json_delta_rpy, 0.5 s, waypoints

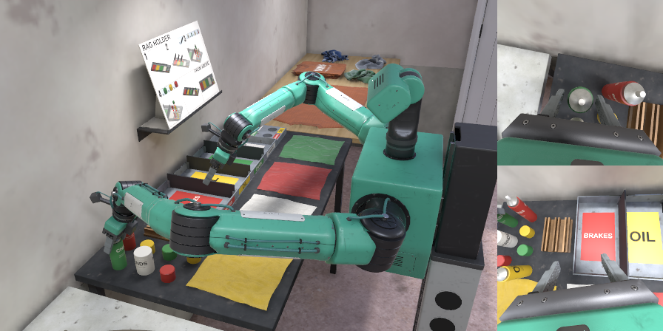R 657 -96 176, 49 11 -86, 21 -98 0, 80. L 822 237 91, 42 1 -91, 1 -100 0, 62. Base. Camera 29 1098 922, 33 -82 -47, -93 -36 -3

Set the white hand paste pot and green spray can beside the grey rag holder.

{"right": {"position": {"x": 0.1, "y": 0.0, "z": 0.0}}, "left": {"position": {"x": 0.1, "y": 0.4, "z": -0.6}, "rotation": {"roll": 0.2, "pitch": -0.3, "yaw": 0.0}, "grip": 0.49}, "base": {"forward": 0.1, "left": 0.1, "turn_left": 0.0}}
